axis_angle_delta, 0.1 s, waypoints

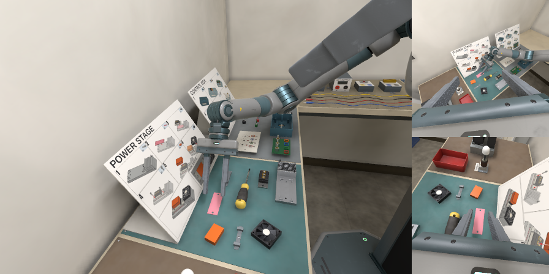R 699 1 61, 17 58 -79, 96 -28 0, 46. L 532 228 503, 43 -61 -67, -75 -66 11, 128. Camera 679 486 556, 5 -86 -51, -99 1 -10

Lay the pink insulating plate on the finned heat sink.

right position: -0.1 0.0 -2.9; rotation: 0.87 0.32 -0.38 0.4
left position: 0.0 0.0 0.0; rotation: 0.62 -0.78 -0.04 0.1
